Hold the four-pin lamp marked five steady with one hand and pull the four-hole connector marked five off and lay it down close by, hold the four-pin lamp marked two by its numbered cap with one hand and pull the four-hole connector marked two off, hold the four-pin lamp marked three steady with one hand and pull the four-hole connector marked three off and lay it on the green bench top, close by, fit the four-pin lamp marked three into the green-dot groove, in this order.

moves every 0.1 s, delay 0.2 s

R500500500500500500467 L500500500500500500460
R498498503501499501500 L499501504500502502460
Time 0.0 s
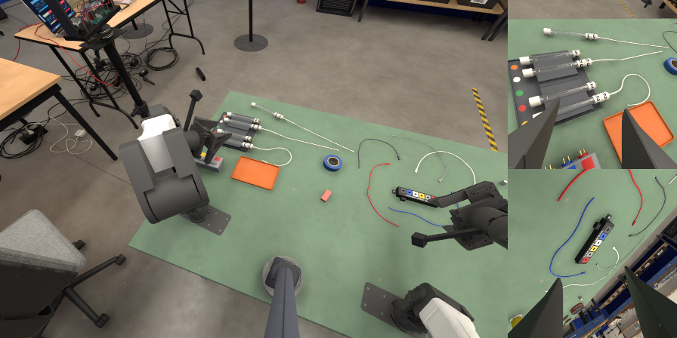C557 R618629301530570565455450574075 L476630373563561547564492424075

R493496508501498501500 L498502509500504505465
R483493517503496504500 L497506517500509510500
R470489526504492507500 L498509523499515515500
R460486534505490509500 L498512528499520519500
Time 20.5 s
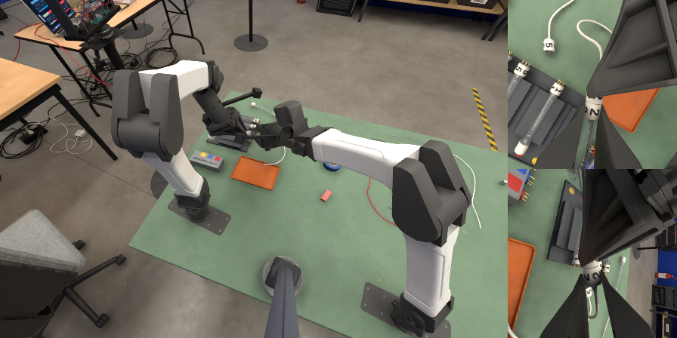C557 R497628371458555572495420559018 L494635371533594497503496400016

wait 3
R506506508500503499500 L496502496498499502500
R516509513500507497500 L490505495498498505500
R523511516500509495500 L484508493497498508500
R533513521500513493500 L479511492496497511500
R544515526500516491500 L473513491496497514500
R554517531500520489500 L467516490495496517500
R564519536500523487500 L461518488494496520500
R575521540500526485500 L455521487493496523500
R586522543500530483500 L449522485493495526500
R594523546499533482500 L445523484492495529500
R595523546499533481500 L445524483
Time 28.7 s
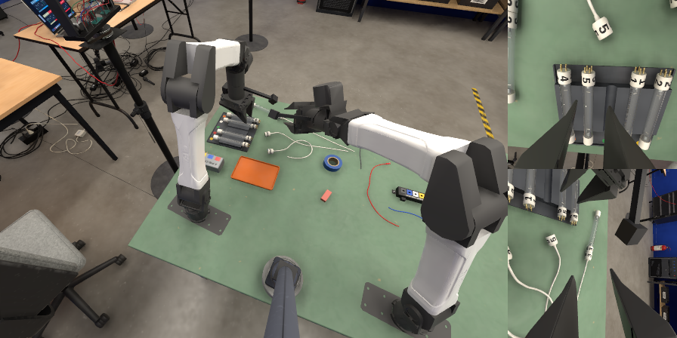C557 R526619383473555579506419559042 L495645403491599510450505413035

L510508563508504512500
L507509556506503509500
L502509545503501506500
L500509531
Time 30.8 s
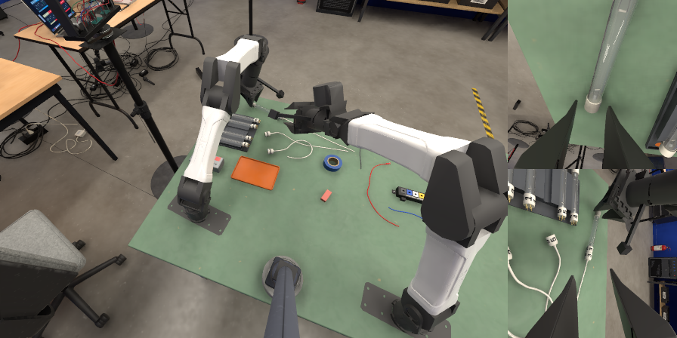C557 R526619383472555579506419559042 L500655436475594525444507417035

L501498505
hold
hold
hold
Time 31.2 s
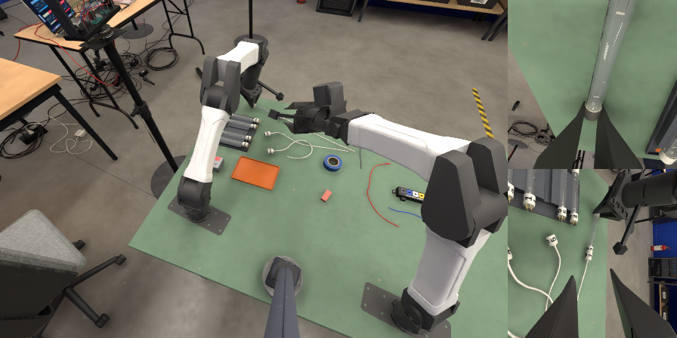C557 R526619383472555579506419559042 L499657436475593525444507418017

hold
L500496502501499500500
L499492500500499500500
L498479499
L499467497503498498500
L494468488503494497500
L491474473502490495500
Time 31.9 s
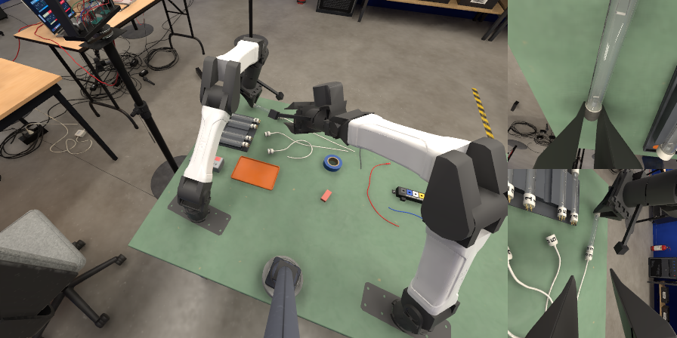C557 R526619383472555579506419559042 L499655435475594524444506417017

L486477457501486494500
L482477447502483494500
L481476443502481494500
R499494499 L482478441502481493500
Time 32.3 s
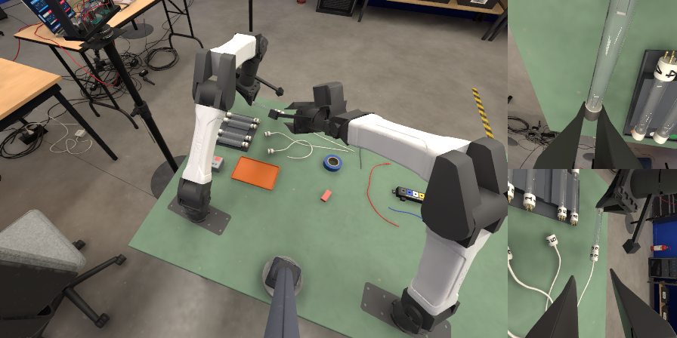C557 R526619383472555579506419559042 L497648427476594523452509413017

R498500501500500500500 L483480440500481494500
R496508503498500499500 L483482440499482495500
R493513505497501499500 L486484449499485496500
R491516508497501499500 L489487459500488496500
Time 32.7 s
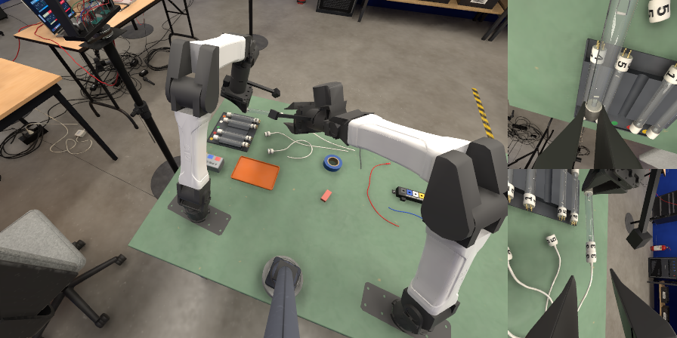C557 R525619383472555579506419559042 L491641408477595520472513405017

R491516507497501499500 L494491474
R493514505 L497495486
hold
hold
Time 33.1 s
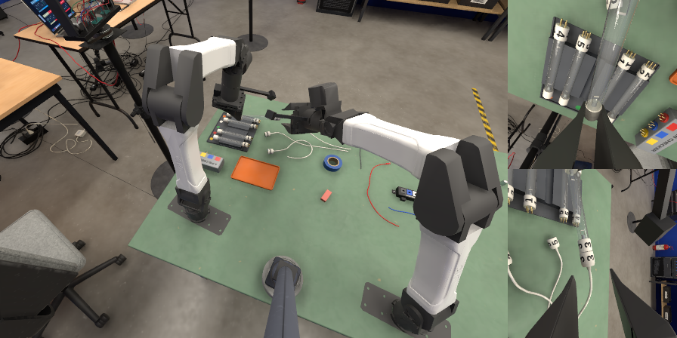C557 R523622384473557578506420560042 L487636394478596516486513402017

L501498496
hold
R498505501
R497505503
R495506505500500500500
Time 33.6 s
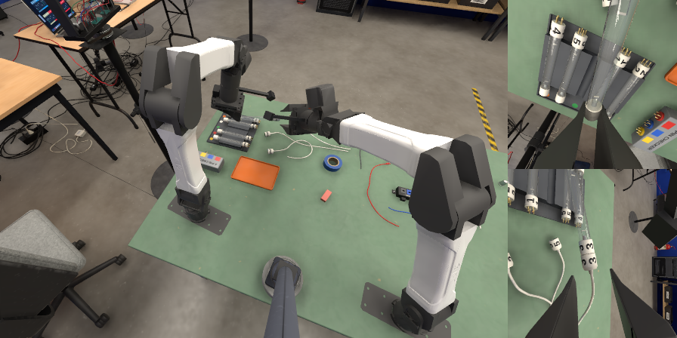C557 R523624385473557577506421561042 L486636393478596516487513402017

R493508509
R491510512501500501500
R491509514
R491508512501501501460
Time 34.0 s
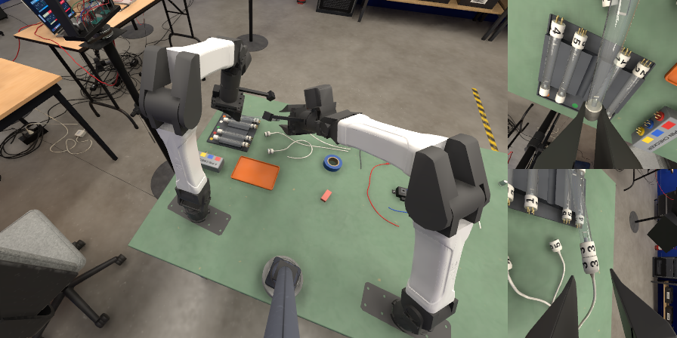C557 R522625386473558577505421561042 L486636393478596516487513402017

R493506509501500501460
R494503506501500501471
hold
hold
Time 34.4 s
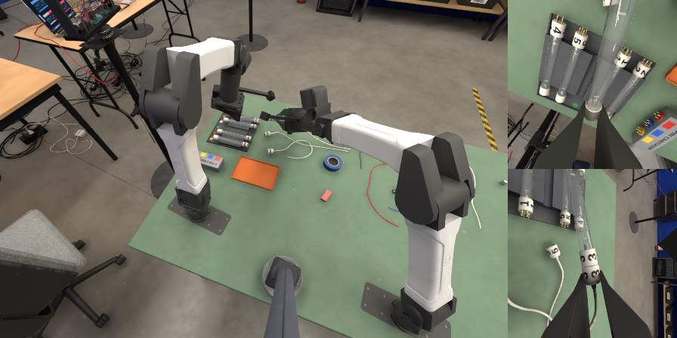C557 R520628389473557578506421561018 L486636393477596516487513402017

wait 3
R507504508500504499500 L494499496499499502500
R518507512500507497500 L485500496499498506500
R526509514499510495500 L478500494499497510500
R537510517499514493500 L470500494499497513500
R548511519499517491500 L462500493498496517500
R560513521498520489500 L454500492498496520500
R571515523498523488500 L446499491498495524500
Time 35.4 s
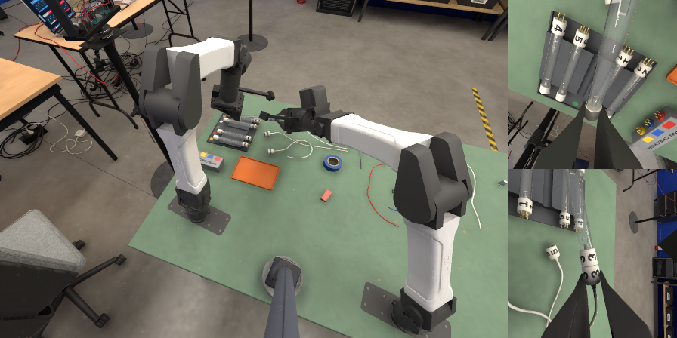C557 R521628390474557578506421561018 L485636393476596516488513402017

R582516525497527486500 L438498490497494527500
R593518527497530484500 L430497489497494531500
R603519528497533482500 L423496488497494534500
R604519528497533482500 L422496488497494535500
hold
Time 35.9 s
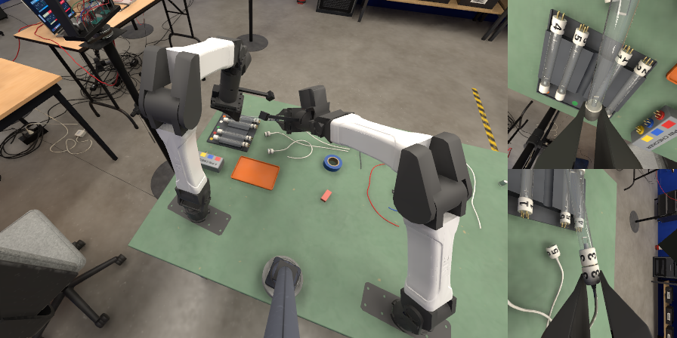C557 R523628390476558578506421561018 L483636393474595515489513401017

hold
hold
R502505497
hold
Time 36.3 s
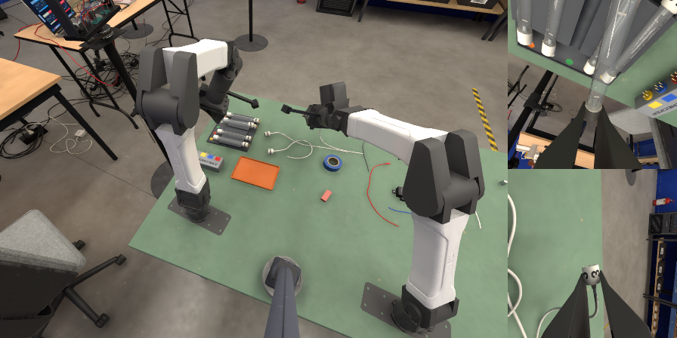C557 R550632398506561579512421560018 L466636391449585512492509401017

R496505497 L495500498498501502500
R498508501496499502500 L501504505498502497500
R497513504493496506500 L506510513497504493500
R488519506489491510500 L508519522494509490500
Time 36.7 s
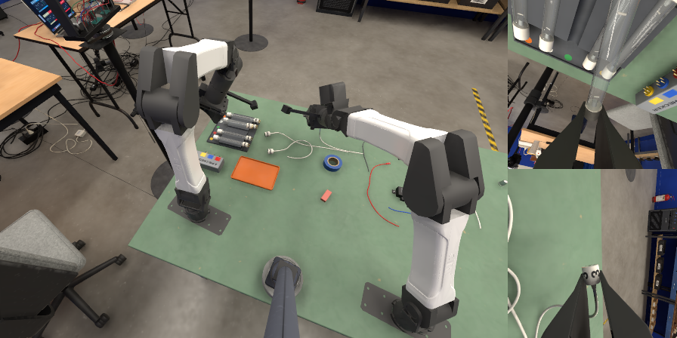C557 R549632398507561579512421560018 L465635391448585511491508401017

R483525506486488514500 L508525529493514489500
R480530506482487517500 L507526530493516489500
R478533506480487519500 L505523526494516490500
R478533506481487519500 L504516520496512492500
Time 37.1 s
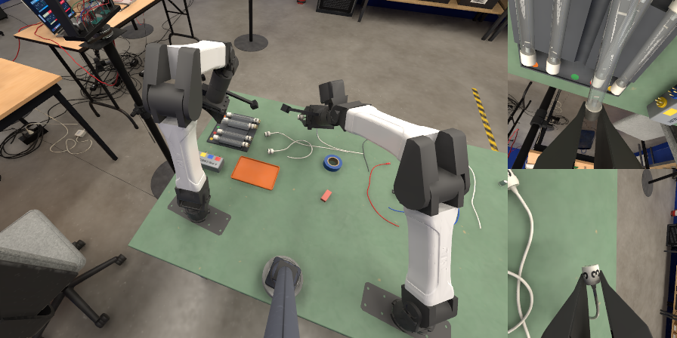C557 R544637399490569571513430570018 L468642397458590510481502402017

R481530504484489516500 L502510513498507495500
R488525503489493512500
R493522502493497507500
R498525499495499504500 L501501505
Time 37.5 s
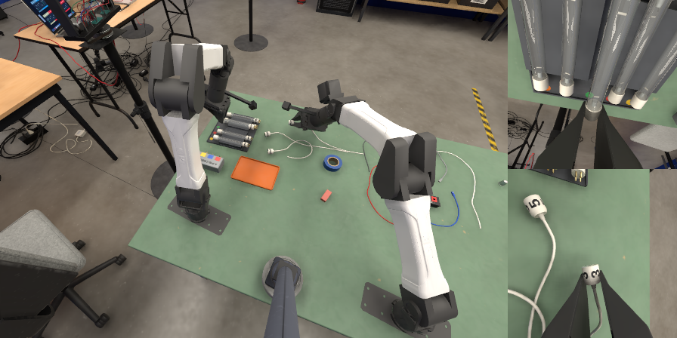C557 R536646401466577554514447584018 L469647402467594510468499405017

R501529496495500501500
R502526496
R502522497
R502518498
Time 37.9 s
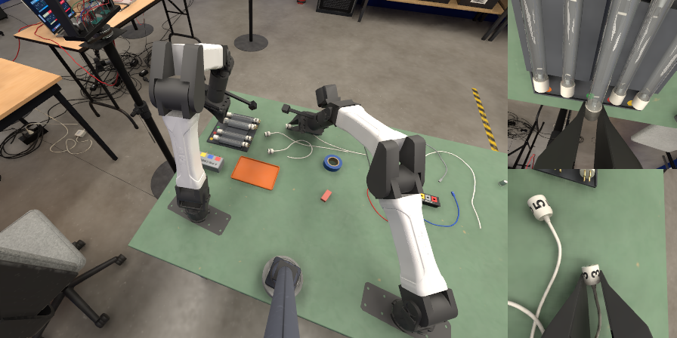C557 R535652401461577551514450586018 L469647402467594510468499405017

R502516497496500500514
R503514496
R502514493
R501510495496500499500
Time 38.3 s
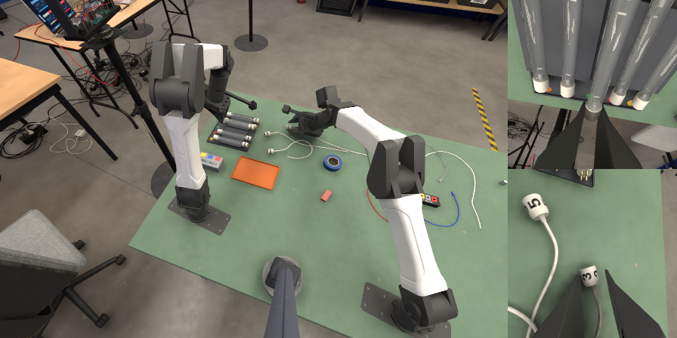C557 R535651402461575553515449585032 L469647402467594510468499405017

R501506496
R501505497
R502505498497500500500
hold
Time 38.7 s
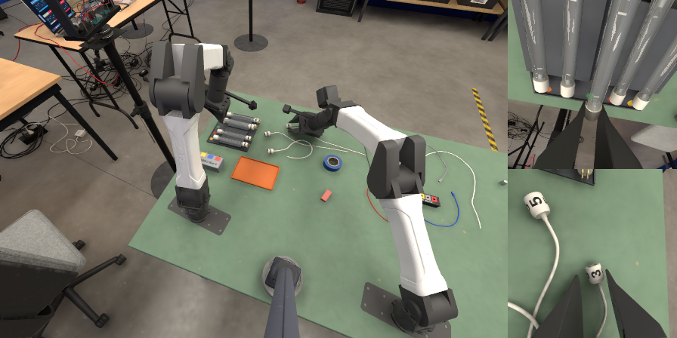C557 R535651401461577551514450586032 L469647402467594510468499405017

hold
R502495494 L500505501499500500500
R505485490499499500500 L499510499498500500500
R508472486 L498514499
R510459487 L497517499
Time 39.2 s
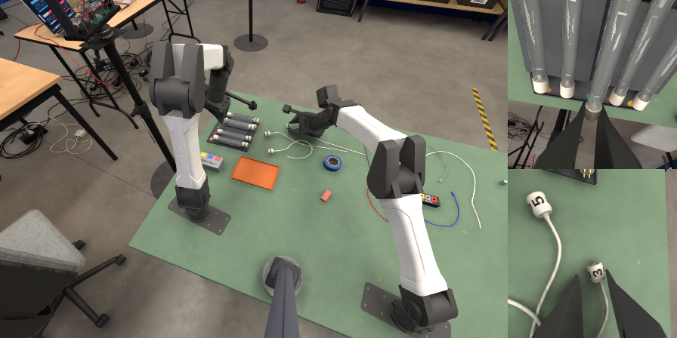C557 R535651401461577550515451586032 L469648402466594510468498405017

R508450493503500501500 L497519498499499501500
R505451499504500501500 L497520498
R502463501504500501500 L497517499
R502473501 L497513499499499501512
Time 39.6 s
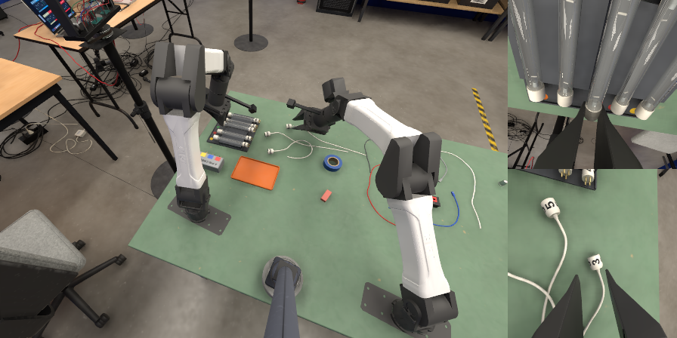C557 R538642397461578550514452586032 L469652403466594510468498405017

L497509500
hold
hold
hold
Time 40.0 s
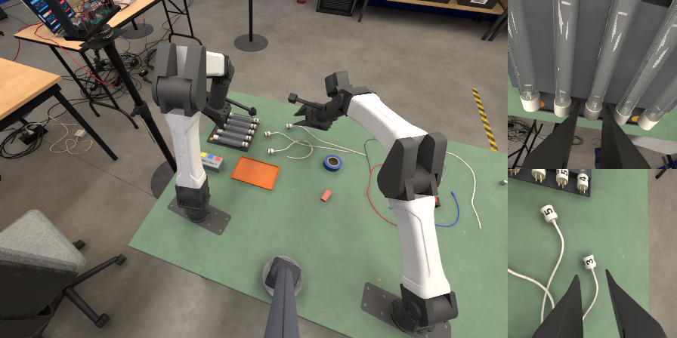C557 R538638397461577550514451586032 L468655403466594510468498405029

hold
hold
hold
hold
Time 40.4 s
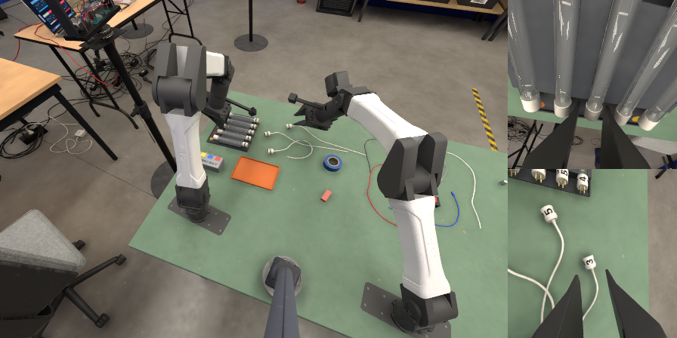C557 R538638397461577550514451586032 L468655403466594510468498405029

R503484494 L497493501501499501500
R505483486502499500500 L498481503502499500500
R509476473 L498470503
R513470465 L498461502
R513469466 L498459492502499500500
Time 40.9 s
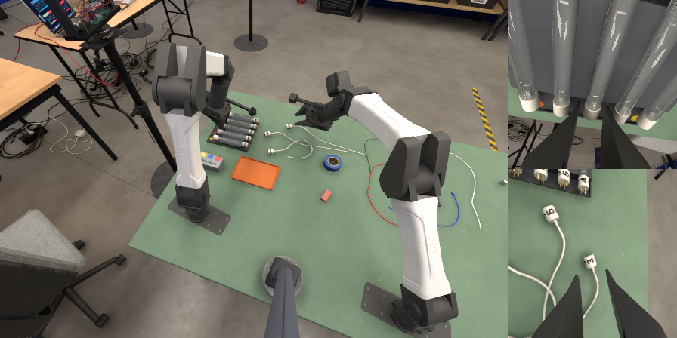C557 R539636396461577550514451586032 L468654402466594509468497405029

R510475473 L496461480501500500500
R506484483 L495461470
R503491490501500501500 L494460466
L494466467
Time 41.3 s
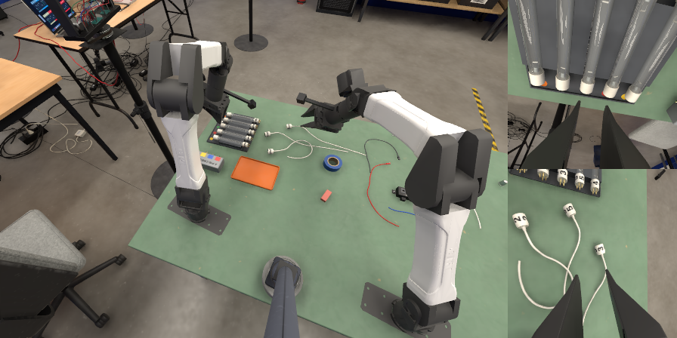C557 R542628385461577550514451586032 L468643399466594509468497405029

L495476472
L497487482
R501491500 L498494490
hold
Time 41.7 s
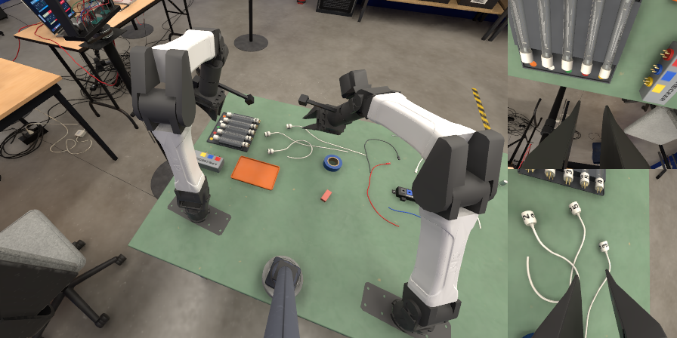C557 R543628383462578550514452586032 L466631390466594510468499405029

hold
L500499496500500501500
hold
L499498497
hold
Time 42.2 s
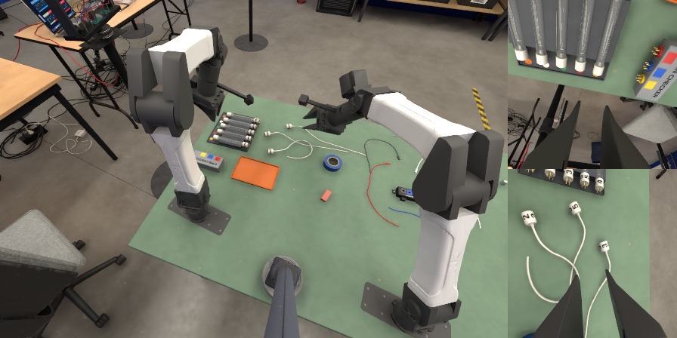C557 R543628383462578550514452586032 L466630388466594509468498405029

hold
hold
hold
hold
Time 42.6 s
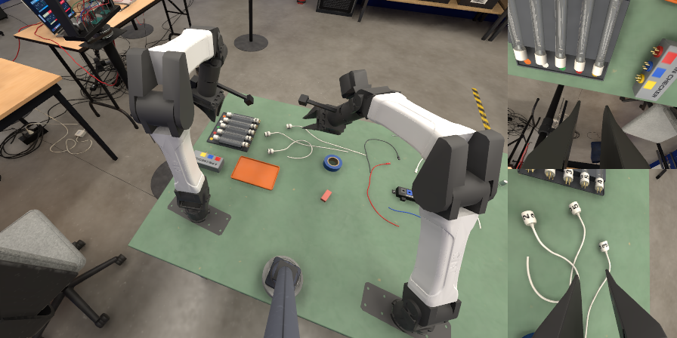C557 R543628383462578550514452586032 L466630388466594509468498405029

hold
hold
hold
hold
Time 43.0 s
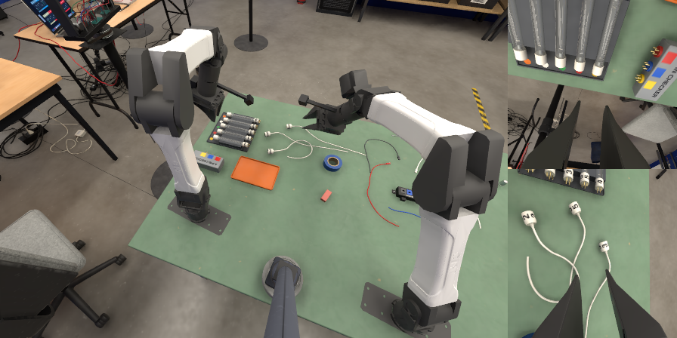C557 R543628383462578550514452586032 L466630388466594509468498405029

done
